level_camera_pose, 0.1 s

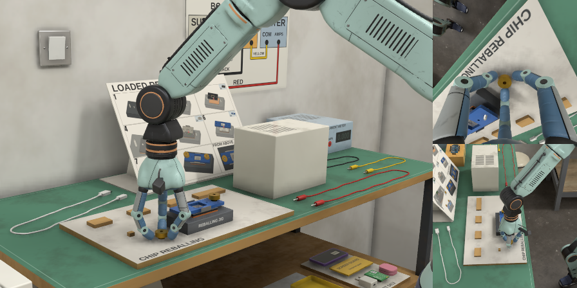R -99 416 1086, 0 100 0, -88 0 47, 32, tips 0 -23 147, 21 12 147, -21 12 146. Camera 445, 0 22 98, 100 -2 0
R475604521500600500412500547032t500500500i500500500m500500500

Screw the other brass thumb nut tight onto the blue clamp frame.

R475604521500600500412500547023t500505500i496498499m504498500
